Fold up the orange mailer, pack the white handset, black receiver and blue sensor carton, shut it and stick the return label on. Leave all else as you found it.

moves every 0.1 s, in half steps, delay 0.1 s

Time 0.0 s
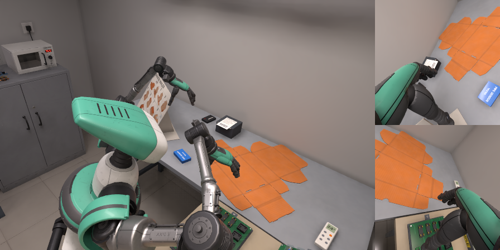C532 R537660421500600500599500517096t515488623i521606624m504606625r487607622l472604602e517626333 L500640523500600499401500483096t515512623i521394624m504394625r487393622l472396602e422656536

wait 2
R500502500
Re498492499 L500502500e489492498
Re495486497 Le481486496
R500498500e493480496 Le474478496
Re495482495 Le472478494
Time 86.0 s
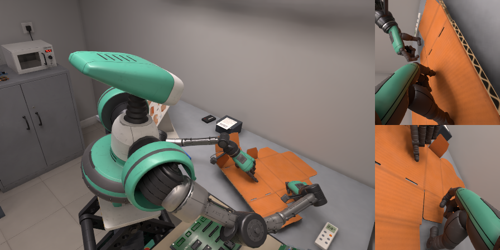C532 R624708433517597515490487599028t516517607i516577608m506544574r490541566l478539560e550657361 L583707472541585532438500578073t515513623i516395624m506456574r490460566l478461559e471679494

R502534500 Li503500500
R502536501
R502536501 Li504499500
Li504499499
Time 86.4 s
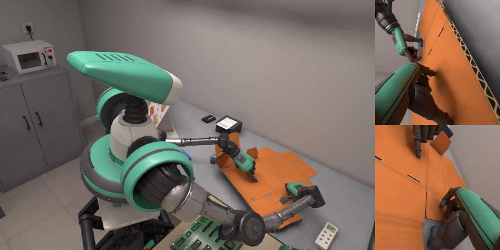C532 R624709433519597515490487599027t516518606i516577608m506544574r490541566l478539560e550657362 L582707472541585533438500578072t514513623i515395624m506456574r490460566l478461559e471679494

Rt500498501 Li504498499
Lt518488502
R499534506t500497501
R495534514 Li504497499
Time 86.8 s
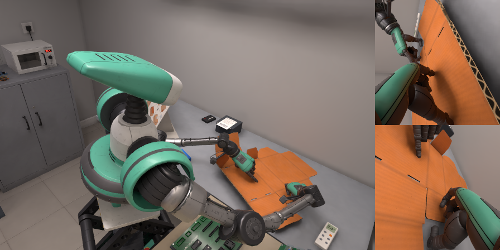C532 R624709433519597514490488599027t516518606i516577608m506544574r490541566l478539560e550657362 L582707472541585533438500578072t514512623i515394623m506456574r490460566l478461559e471679494

R490534521 Li505497499
R488534527 Lt519488503
R490534527t503499501
Rt505499501 Li505496499
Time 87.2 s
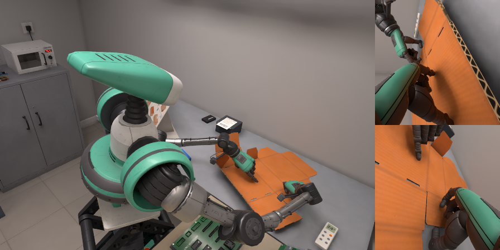C532 R622709436519597514490488599029t512516607i516577608m506544574r490541566l478539560e550658363 L582707472541585533438500578072t514512623i515394623m506456574r490460566l478461559e471679494

R496530509505500503500t506499501 Li505496498
R497522505509498504500 Li505496498
R497514505514498505500t507500501
R497502505517496504500t508500500 Li505496498
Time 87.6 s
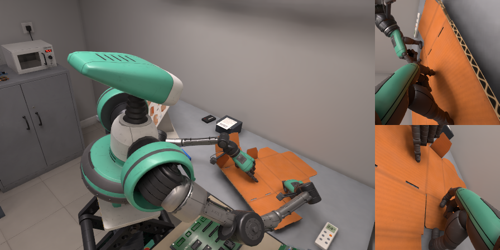C532 R622709437519597516490486598030t512516607i516577608m506544574r490541566l478539560e550658363 L582707472541585533438500578072t515512623i515393623m506456574r490460566l478461559e471679494

R494490510517494502500 Lt518489502
R490476519513494503500t508501500e500500492
R488462527507494503500t507502499
R484460537502494501500t507504498 Li504494498
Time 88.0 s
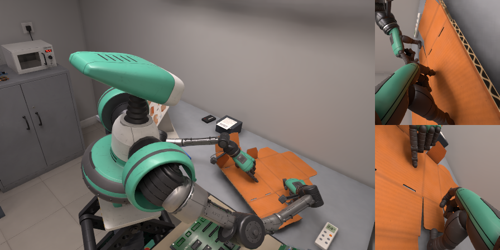C532 R622705438517595524487478597032t515513609i516577608m506544574r490541566l478539560e549659362 L583707472541585532438500579073t516513623i516394624m506456574r490460566l478461559e471679494

R479464544499494502500t507505497
R475476553492496502500t507506497 Li504494497
R476488557488496501500t507505498 Lt516485503
R478508563489494496500t506505498 Lt515484504i504498499
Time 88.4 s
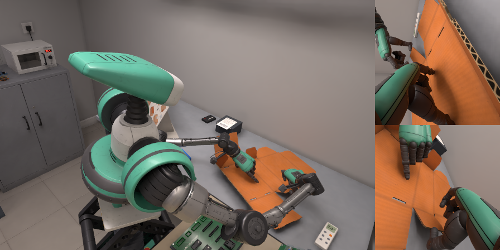C532 R619696443518596522483481597029t516516607i516577608m506544574r490541566l478539560e551656362 L582707472540585533438499578078t517516622i515391622m506456574r490460566l478461559e471679494

R481528566495494495500 Lt515482505
R483536568503496497500
R485518559508498500500t502500500 Lt513481505i505498499
R482522556t501499500 Lt512481505
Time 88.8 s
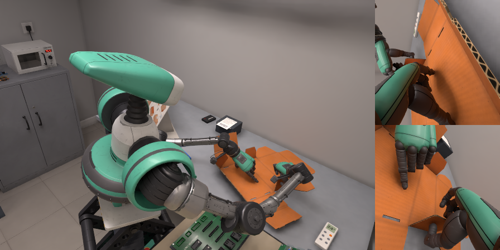C532 R615699455519596520479484596027t522519606i516577608m506544574r490541566l478539560e551656369 L582707472540586533437499578077t517516622i515391622m506456574r490460566l478461559e471679494

R482538556m500498500 Li504499499
R486554553502500501500t500502499 Lt511481505
R493548541t497500500
R499528521t495499500 Lt511480505i504499500
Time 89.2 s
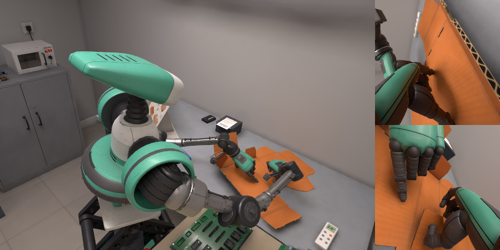C532 R611705465519596522478482596026t522519606i516577608m506543575r490541566l478539560e550658376 L582707472540586533437499578077t517515622i515391622m506456574r490460566l478461559e471679494

Rt497499500
R504512501t496499500 Lt511480505i504500500
Lt511480505
Rt497498500
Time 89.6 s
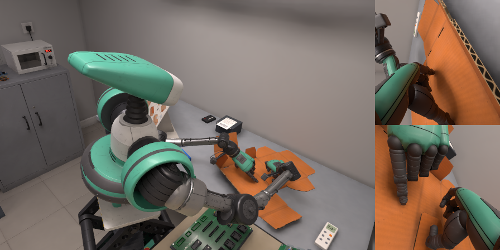C532 R611706467519596522479482596026t518518606i516577608m506543575r490541566l478539560e549658379 L582707472540585533437499578077t516515622i515391622m506456574r490460566l478461559e471679494

Rt497498501 Lt510479505i504501500
Rt498500501i500498500
R511492495493494497500t500506501i501493500
R519470492486486493500t502511500i502488500 Lt510478505
R531460476478482487500t502511500i501488500 Li505501500
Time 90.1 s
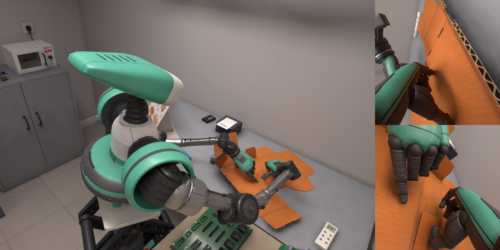C532 R612705466520596520476485596022t516521607i517573608m506543575r490541566l478539560e549657379 L582707472540586533437499578077t515515622i515392623m506456574r490460566l478461559e471679494

R538474458474484484500i501495500 Lt510477505
R545486444471488482500i500495500 Lt510476505
R546490442472490484500t500504500
R534494459479494489500t500495499i501495498m500500499
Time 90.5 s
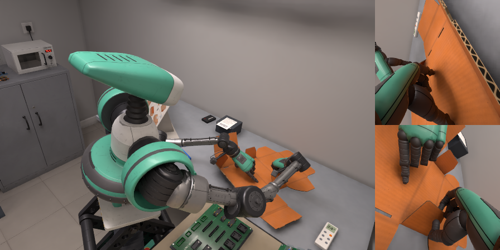C532 R619699457530595506466505594008t517530607i518564608m506543574r490541566l478539560e553650380 L582707472540586533437499578077t515515622i515392623m506456574r490460566l478461559e471679494

R518502481t500501497i502490495m500500498r500500498l501500498 Lt510475505
Rt501507495i503485492m500500497r500500497l501500497 Lt510475505
Rt501511495i503485492m500500497
R504512499t501509497i502488495m500500497r500500497l501500497
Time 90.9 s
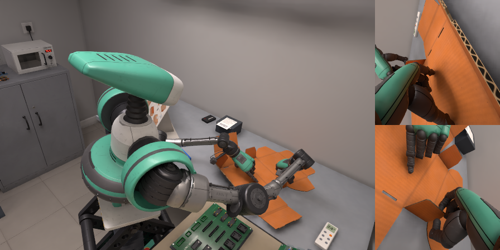C532 R622697453534594500464513593000t518534603i519555604m506542569r490540564l479539557e555647379 L582707472540586533437499578076t515515622i515392623m506456574r490460566l478461559e471679494

Rt500494504i498506505m500501506r500500503l500500503 Lt510474505
Rt500499502i498502503m500501505r500500502l500500502 Lt510475505
R504510501t501505499i500497500m500501502r500501500l500501500 Lt510476505
Rt501514493i502488493m500501498r500500497l501500497
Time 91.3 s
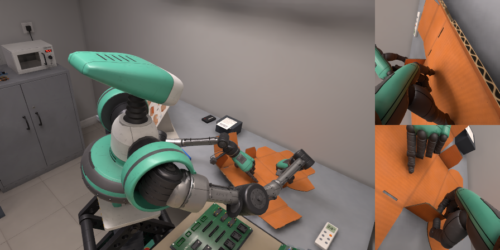C532 R621697453534594500464513593000t518534605i519555606m506543570r490540565l479539559e555647379 L582707472540586533437499578076t515515622i515392623m506456574r490460566l478461559e471679494

Rt501513494i502488494m500500497r500500497l501500497 Lt509478505
Rt501512495i502488494m500500497r500500497l501500498
Rm500500497r500500497l500500498 Lt509479505
Rm500500497l500500498 Lt509480505
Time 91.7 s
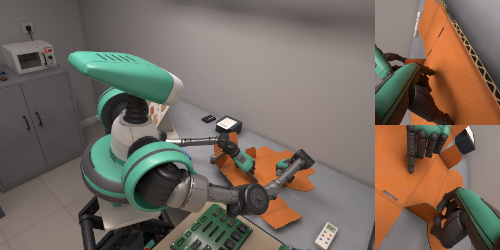C532 R621697453533594500464513593000t518538604i520552606m506543567r490541561l479540555e555647379 L582707472540586533437499578076t515515622i515392623m506456574r490460566l478461559e471679494

Rt502513494i502488493r500501497l500500498 Li505501500
R497504495498502499500m500501498r500501497l500501498 Lt509481505
R485494487497502497500e502512454
R471488482497502495500 Lt509481505
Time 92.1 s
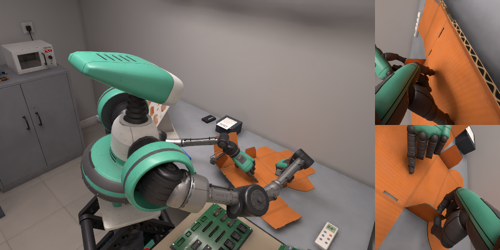C532 R621696453535594499465514593000t518538605i519552607m506544564r490541558l479540553e555648378 L582707472540586533437500578076t515515622i515392623m506456574r490460566l478461559e471680494

R464486480497502495500t502512492i503487491m500501499r500501499l500501499
R460490479497502495500t502514491i503485490
R458494479499502496500
R456502479499502496500r499501499l500501499
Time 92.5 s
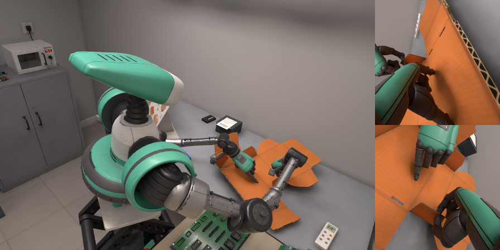C532 R614693449539592497467517593000t517538606i519552607m506545563r490542557l478541551e555650367 L582707471541586532438500578076t514515622i517391623m506456574r490460566l478461559e471680494

R458510479497502497500 Li502502501
R458518479495502495500
R460526479495502495500 Li501502501
R462536480497502497500 Li501503501
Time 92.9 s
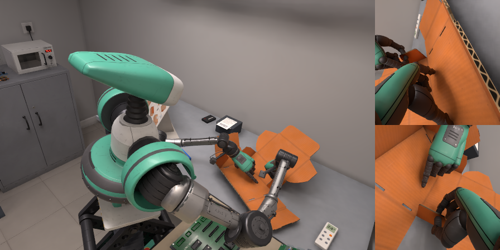C532 R606692445544590496469520593000t517538605i519552607m506545563r490543556l478542551e552653357 L582707471541586532438501579076t514514622i517391622m506456574r490460566l478461559e471680494

R466542479497502497500
R471550482495502497500 Lt512483504i501504501
R476554483495502497500 Li501504501
R485548489 Li501505501
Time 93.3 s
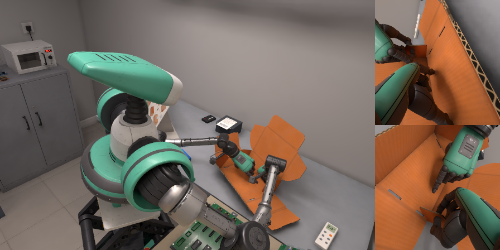C532 R598696441547588494471522593000t518537605i520552606m506545563r490543556l478542551e549656350 L582707471541586532438500579075t513514622i516391622m506456574r490460566l478461559e471680494

Lt513483504
Lt513484504
hold
Lt514485504i501505501
L503514505t506489504i500508503
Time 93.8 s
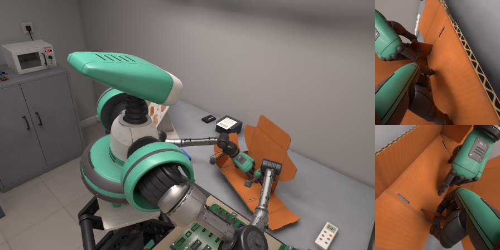C532 R596699440548587494471522593000t519537605i520552606m506545562r490543556l478542551e548657347 L582707471541586532438500579075t513514622i515391622m506456574r490460566l478461559e471680494

L501474506t503492503
L499430502t502494502
L496394501i500503501
L485386499t499492502i500507502m500500499r500500499l501499500
